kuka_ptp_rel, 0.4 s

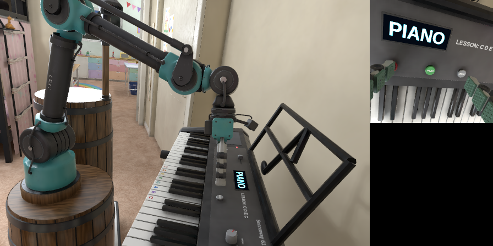R joints -56 14 110 -11 82 -5, 594 448 987, 24 1 -97, 86 -47 21, 116. Camera 1050 158 1303, -89 33 -31, 31 94 11

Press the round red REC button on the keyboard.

PTP_REL {A1 -0.02, A2 0.49, A3 1.25, A4 0.00, A5 0.01, A6 0.02}
